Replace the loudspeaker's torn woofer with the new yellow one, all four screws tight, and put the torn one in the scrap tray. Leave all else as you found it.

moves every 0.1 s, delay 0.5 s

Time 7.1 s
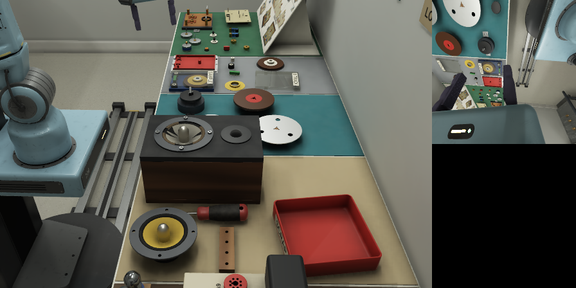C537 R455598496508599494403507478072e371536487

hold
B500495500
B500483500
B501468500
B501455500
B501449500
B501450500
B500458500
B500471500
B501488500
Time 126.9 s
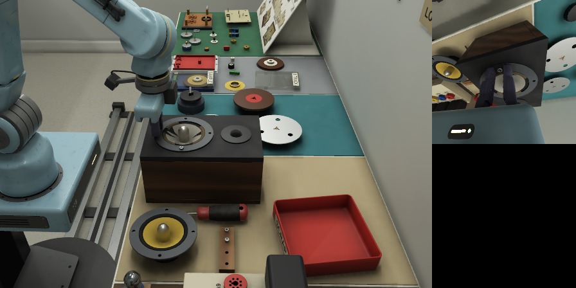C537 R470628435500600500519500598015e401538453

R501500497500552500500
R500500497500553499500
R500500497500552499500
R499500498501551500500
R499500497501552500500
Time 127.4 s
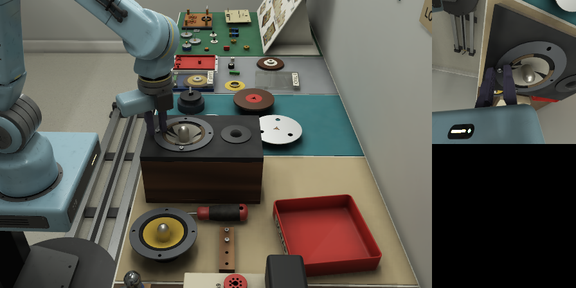C537 R471628435500600500591500541015e402538454

R498500497500552500500
R497500498500551500500
R497500499500550500500
R497500500500550499500
R498500501500548499500
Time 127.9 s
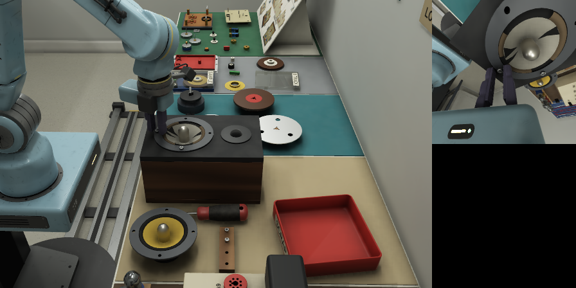C537 R471628433500600500585500447015e403538454

R498500502500541500500
R499500501500524500500
R500500501500508500491
hold
hold
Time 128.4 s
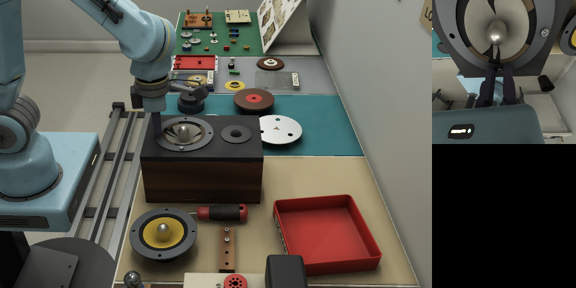C537 R470628432500600500508500400015e402538455

hold
hold
R500500500500500500497
hold
hold
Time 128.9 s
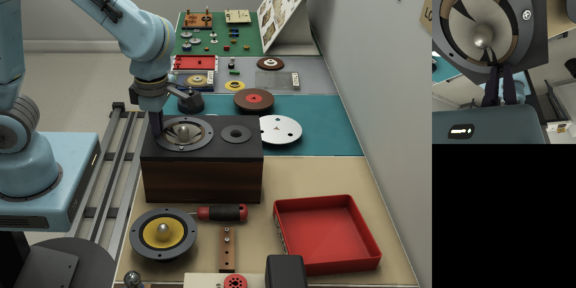C537 R470628433500600500477500403008e402538456

R501500500500479500500
R501500500500458500500
R502500500500450500500
R501500501500451500500
R501500501500450500500
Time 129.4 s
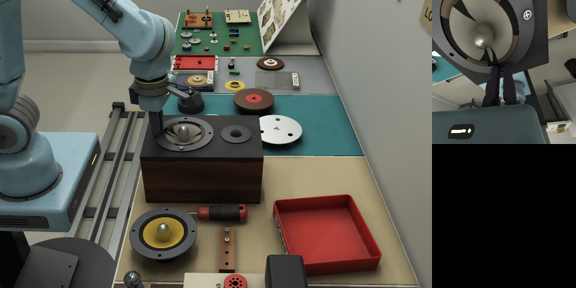C537 R470628433500600500478500403007e402538456

R501500501500451501500
R501500501500450501500
R501500501499449500500
R501500501499449500500
R501500501499448500500
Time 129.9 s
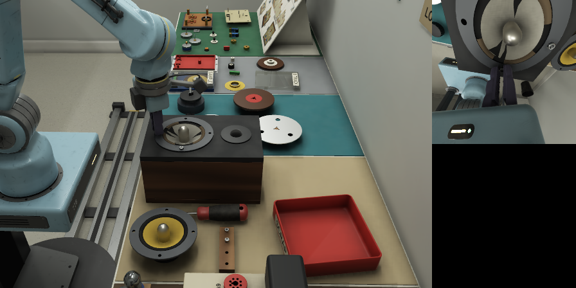C537 R470628433501600500551500414007e402538455

R501500501500448500500
R500500501500448500500
R500500501499450500500
R500500501499450500500
R500500501499450500500
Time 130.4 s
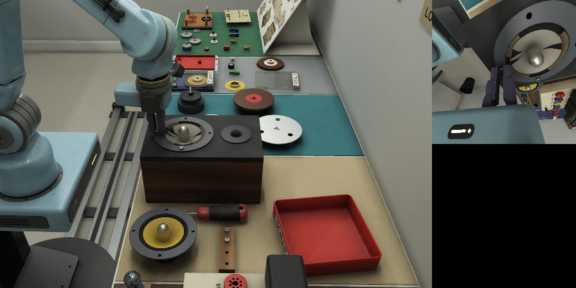C537 R471628434500600500600500491007e402538454

R500500501499450500500
R500500501499450500500
R500500500500451500500
R500500500500450500500
R500500500500450500500
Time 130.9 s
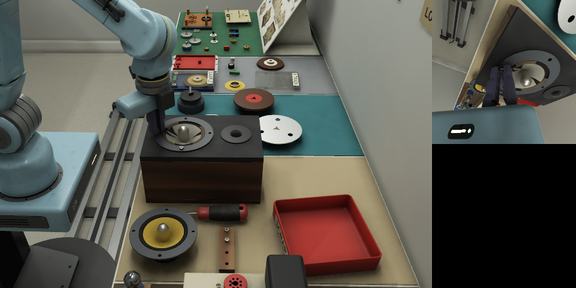C537 R470628435500600500565500576007e401538454

R500500500500449499500
R500500500500450499500
R500500500500450500500
R500500499500450500500
R500500499500450499500
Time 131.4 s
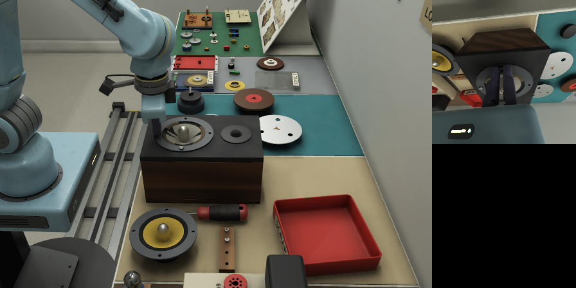C537 R469628435499600500479500598007e401538453

R500500499500450499500
R501500499500450500500
R501500499500450500500
R500499499500460500500
R500499500500480500500
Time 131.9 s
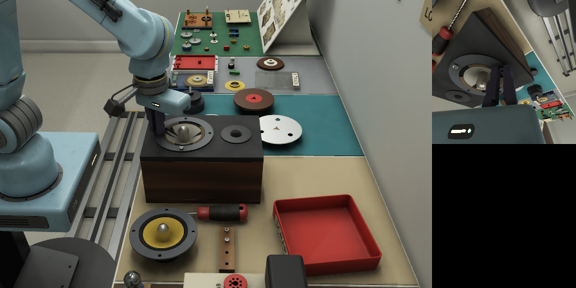C537 R469627434499600500409499541007e400538452

R500499500500494500500
hold
hold
R500493500
R501486499500502500500
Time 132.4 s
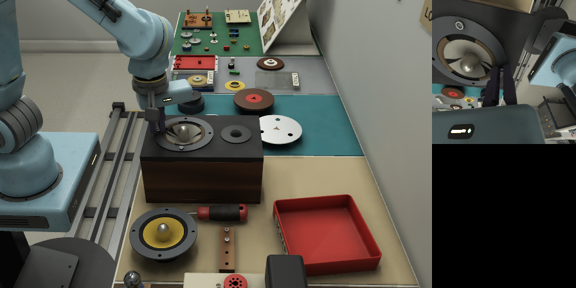C537 R469627433500600500408500461007e400538452

R505480494500509500500
R510479485500519500500
R518487473500533500500
R525495463500546500500
R529501459500551500500e536510489
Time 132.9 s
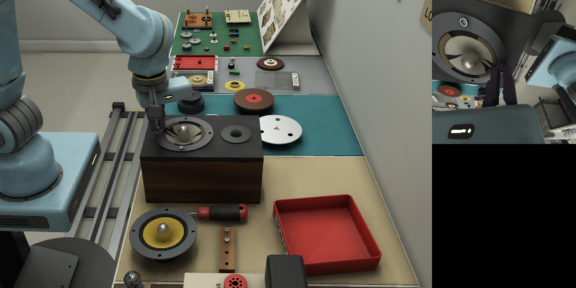C537 R469625433500600500409500459007e399538452

R529501459500552499500
R530500459500553499500
R529500458500552500500
R530501458500552500500
R530502459500552500500
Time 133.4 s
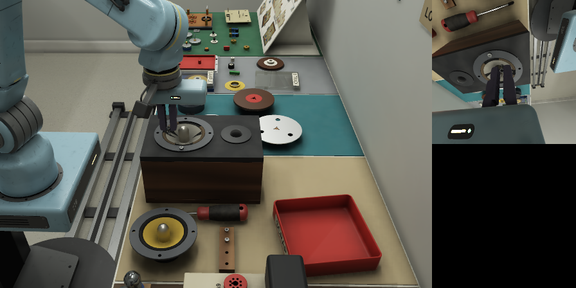C537 R478618420499600500401499515007e405539449

R530505458500552500500
R529511460499550500500
R522528470499537500500
R513543482500523499500
R505551492500511499500
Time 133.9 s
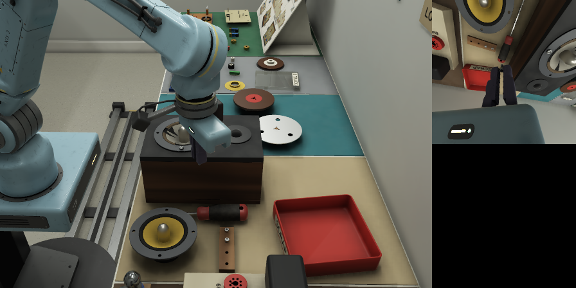C537 R494618398500600500458500591007e426547442

R501552497
R500545500
R499536500e511510500
R499525501
R500516501
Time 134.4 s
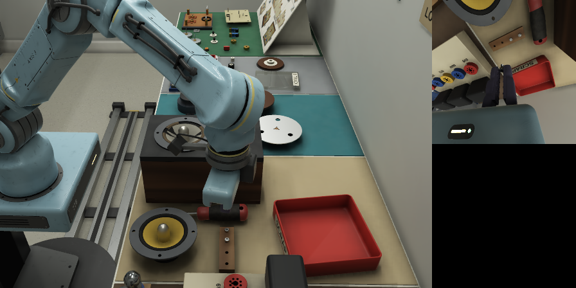C537 R506632382500600500525500597007e444562433

R500507500
hold
hold
hold
hold
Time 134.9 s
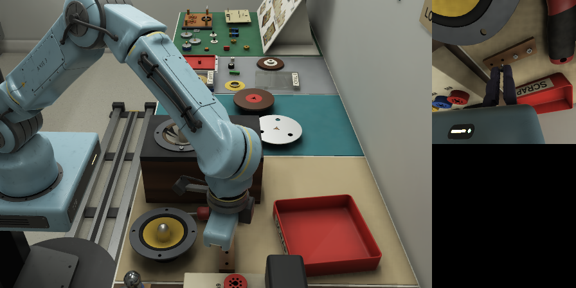C537 R505652382500600500526500597007e451568432

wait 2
R500502501
R500504501
R500504501
R500503500
R500502500
R500502500
R500502500
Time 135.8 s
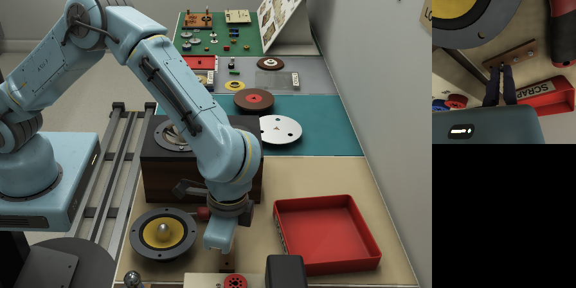C537 R505654382500600500526500597007e451568432

R500502500
R500502500
R500503500
R500503500
R500503500
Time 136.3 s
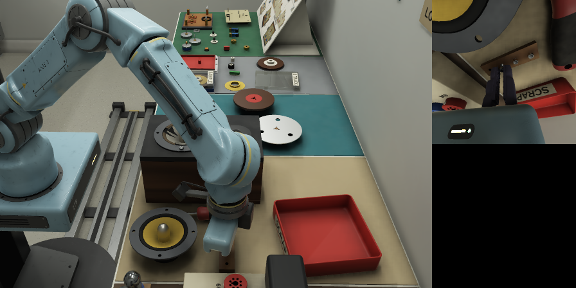C537 R505655382500600500526500597007e452569432

hold
hold
hold
R500500500500500500508
hold
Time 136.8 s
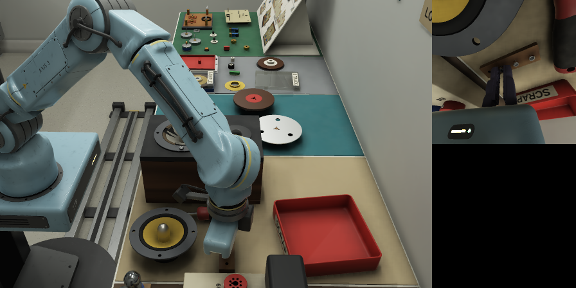C537 R505657382500600500526500597007e452569432

hold
hold
hold
hold
R500494501
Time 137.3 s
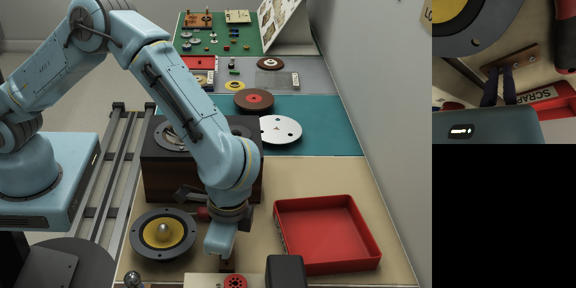C537 R505657382500600500526500597015e452569432

R500486502
R500472501
R501459500
R500448499
R499445501500503500505
R496447507500515500500
R492454516501529500500
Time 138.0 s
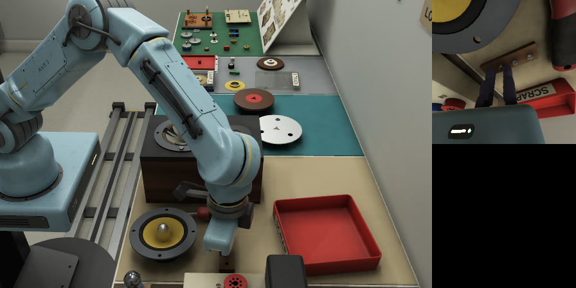C537 R505654383500600500526500597015e451568432

R489472523501540500500
R487488526500547500500
R486497527500550500500e492490532
R485499527500550500500
R485500527500550500500
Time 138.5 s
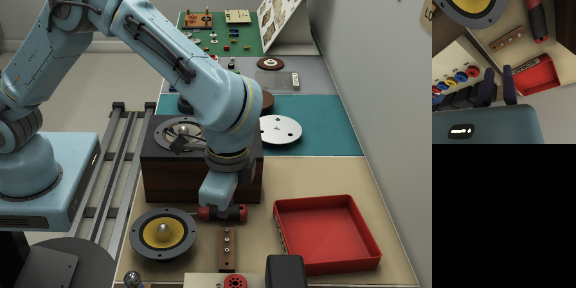C537 R505628384500600500535500594021e444560436

R484500527500550500500
R484501527501550500500
R484500527501550500500
R483500526500550500500e490496532
R482502528500551500500e491498536
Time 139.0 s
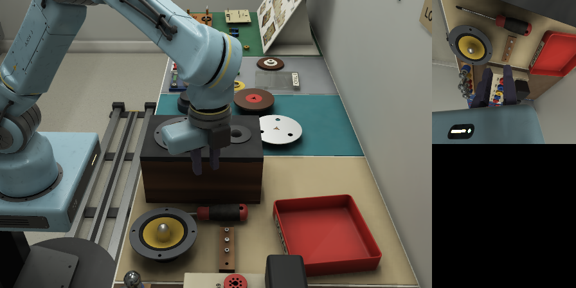C537 R498620397500600500593500536020e438554451

R484506526500545500500
R490511514500527500500
R496513505500512500500
R499508501
hold
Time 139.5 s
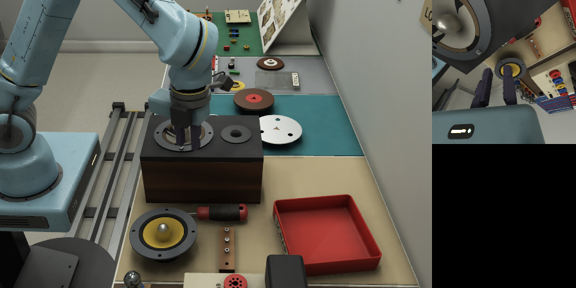C537 R489620412500600500584500445020e432550467

hold
hold
hold
hold
hold
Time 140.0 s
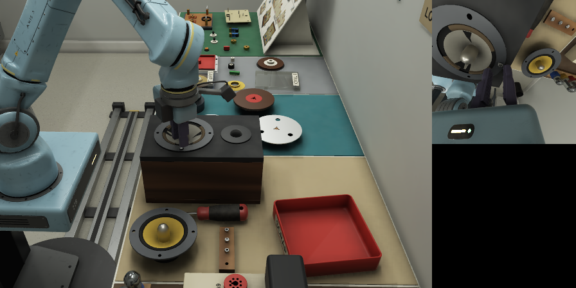C537 R484625419500600500551500414020e431551477

R501504500
R501508500
R501509500
R500506501
R499503501
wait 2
R500500501500500501486
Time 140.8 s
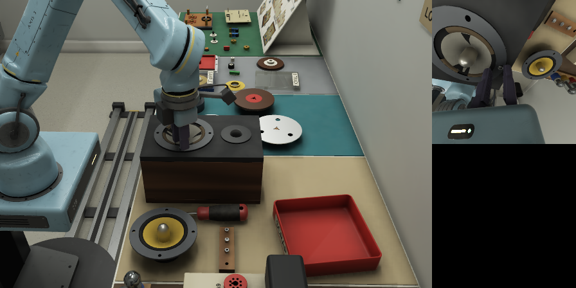C537 R484627419500600500552500414020e432551477

hold
hold
hold
hold
hold
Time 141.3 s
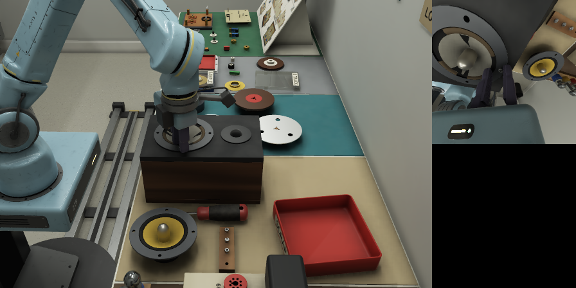C537 R484628419500600500552500414020e432552477

R501500499500500499497
hold
hold
R501500499500500500500
hold
hold
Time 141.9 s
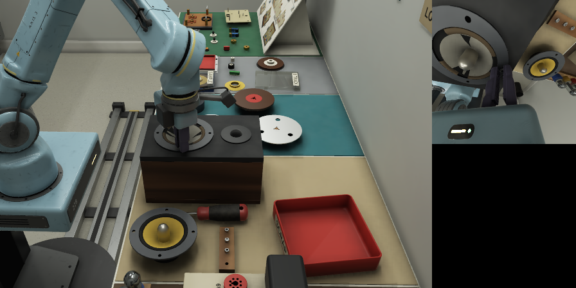C537 R484628420499600500552500414008e432552477

R501500500500475500500
R502500500500450500500
R502500501500440500500
R502500501500441500500
R502500501500440500500
R502500501499440500500
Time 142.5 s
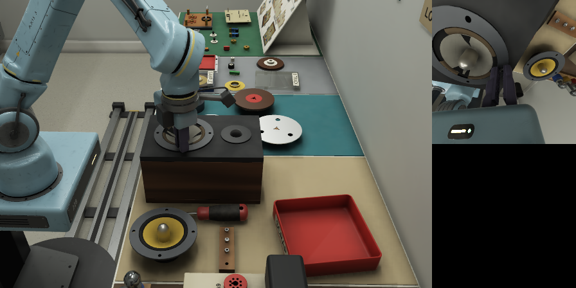C537 R484628420500600500552500414007e432552477

R502500501499440500500
R502500500500443500500e493497489
R502500500500443500500
R502500500499444499500
R502500500499444499500
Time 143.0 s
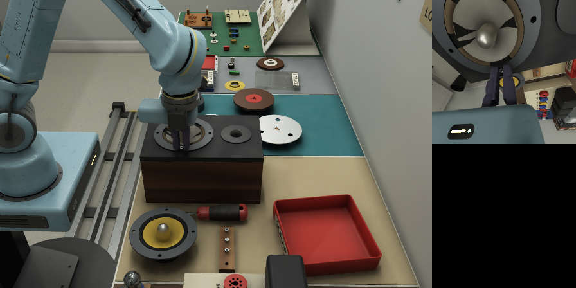C537 R484628421500600501600500499007e425546465

R502500500500445499500
R502500500500446499500
R502500500500447499500
R502500500500446499500
R502500500500447499500
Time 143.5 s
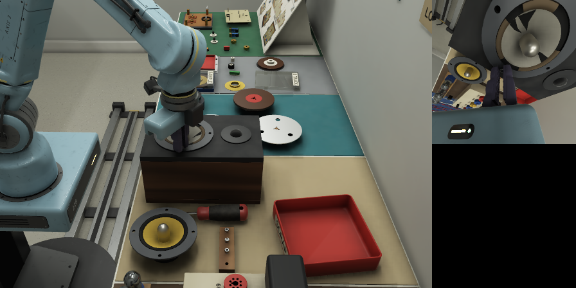C537 R483628421499600500549500587007e420544458

R502500500500447499500
R502500500500447499500
R502500500500448499500
R502500500500448499500e499500497
R502500500501447500500
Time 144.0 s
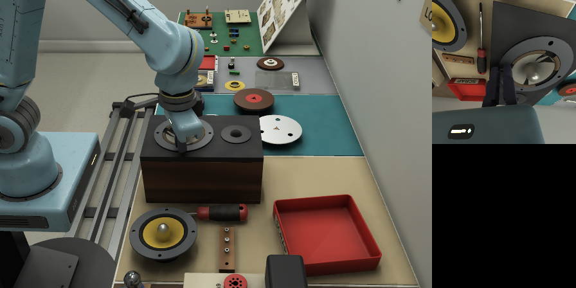C537 R482628421499600500454500589007e417542453

R502500500501455500500
R502500501501475499500
R502500501500492499508
hold
hold
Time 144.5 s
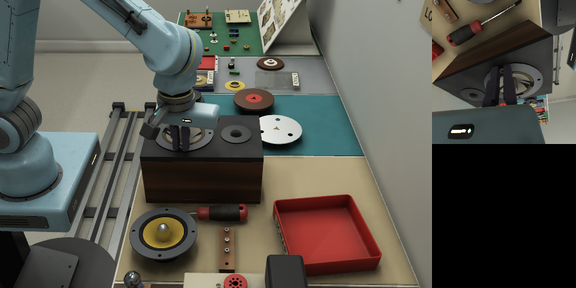C537 R482628420500600499401500512007e415542450

hold
hold
hold
R501500502501507500500
R500500502501516499500
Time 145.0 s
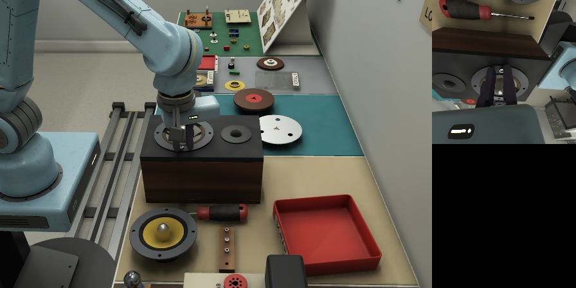C537 R482628420500600500404500471015e415542449

R500500503500530499500
R500500503500543500500
R501500503500549500500
R502500503500550499500
R502500503500551499500
R502500503500553500500
R502500502501552500500
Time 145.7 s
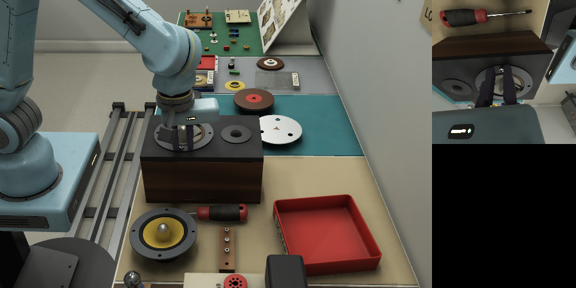C537 R482628420500600500400500495015e415542450

R503500501500552500500
R503500500500553500500e507502510
R503500500500553500500
R503500500500553500500
R503501499500553500500
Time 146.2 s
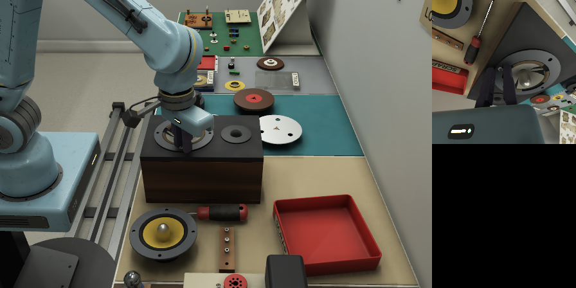C537 R483628422500600500437500578015e416542453

R502501498500554500500
R502500498500555499500
R502500498500556499500e509505514
R501500497500555500500
R500500497501555500500
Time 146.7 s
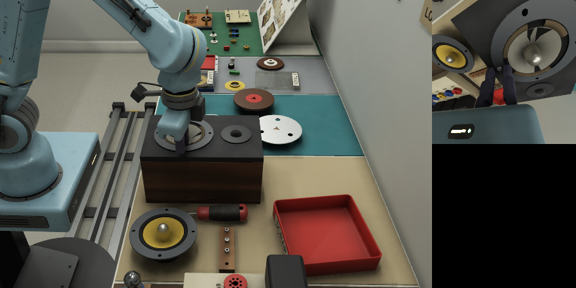C537 R484628422500600500531500595015e419543457

R500500497500555500500
R499500497500555500500
R499500497500555499500e513509520
R498500497500555499500
R498500499500554500500
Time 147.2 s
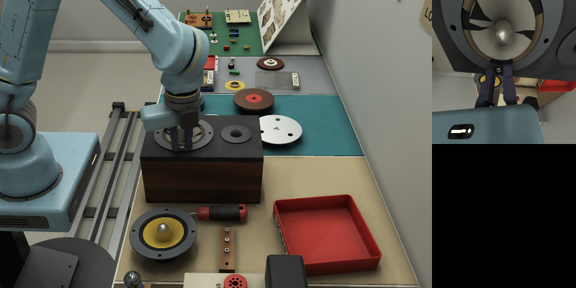C537 R485628421500600500597500523015e424546464

R497500498500555500500
R497500499500555500500
R497501500500553500500
R497501501500548499500
R498500502500539499500
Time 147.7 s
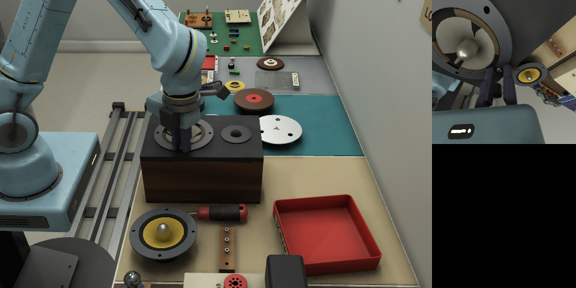C537 R485628419500600500570500428015e430550473

R499500502500521500500
R500500501500506500491
hold
hold
hold
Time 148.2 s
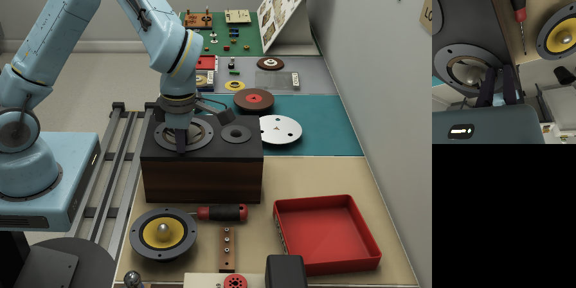C537 R483628419500600500479500402015e440559485

hold
R500500500500499500497
hold
hold
R501500500500476500500
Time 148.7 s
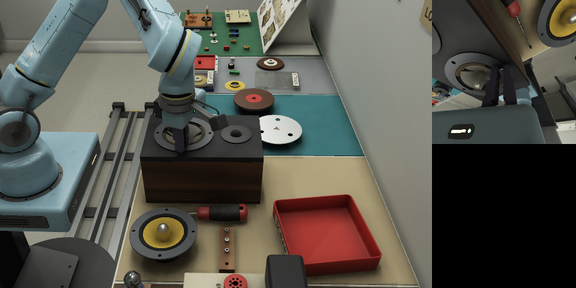C537 R483628419500600500461500408008e442562488

R502500500500451501500
R502500500500441501500
R502500500500440501500
R502500501501440500500
R502500501501441500500
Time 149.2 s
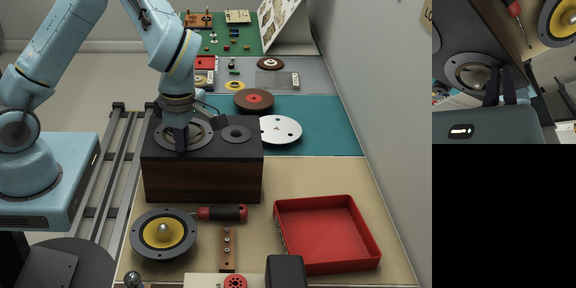C537 R483628419500600500461500408007e442562488

R502500501500441501500
R502500501500441501500
R502500501500441500500e490494483
R502500501500441500500
R502500501500442500500
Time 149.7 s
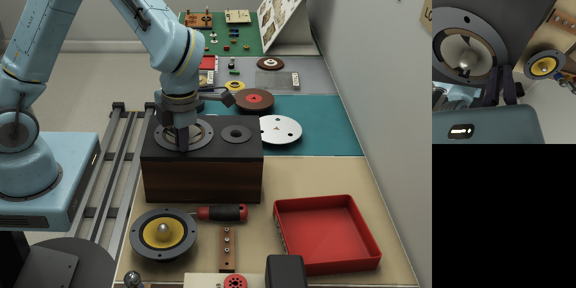C537 R484628420500600500559500419007e430550474

R502500501500443500500
R502500501500444500500
R502500500500445499500
R501500500500446499500
R501500500499446499500
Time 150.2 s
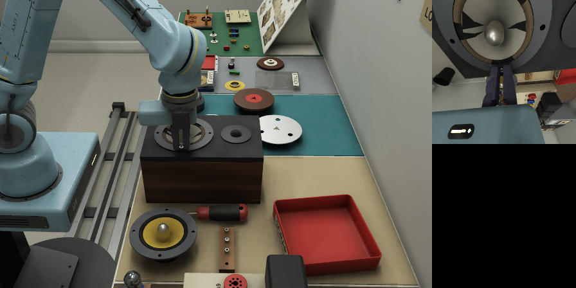C537 R484628421499600500598501517007e423545464

R501500500499447499500
R502500500500447500500
R502500500500448500500
R502500500500448499500
R502500500500448499500e498499496
